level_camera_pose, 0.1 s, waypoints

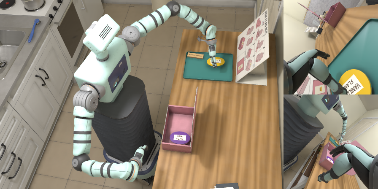R -186 1401 612, 10 97 24, 36 -26 90, 69, tips 12 -2 104, 18 80 106, 3 80 105. L 276 1504 1299, 23 97 -5, 3 5 100, 81, tips 13 18 99, 18 -95 102, 4 -96 101. Base. Camera 2454, -11 81 58, 99 13 0
R454850403510597524536474590069t500500500i500500500m500500500 L569876575523597495503505600081t500500500i500500500m500500500 B500500500

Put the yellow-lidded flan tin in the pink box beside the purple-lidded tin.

R454850403509597523536475590069 L573878584524597499502501600081i501496498m500501501
